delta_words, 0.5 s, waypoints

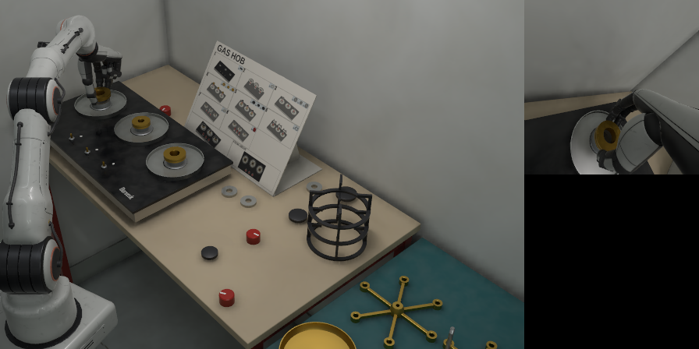R -503 1081 1826, 0 100 -2, 16 2 99, 62, tips 21 24 177, 34 108 178, 9 108 178, -14 61 79, -31 60 72. Base. Camera 1187, 0 61 79, 100 0 0

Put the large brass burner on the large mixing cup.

R left 1 down 12 close 15t500510499i499496499m500495499r500500500l501500500 B500500500
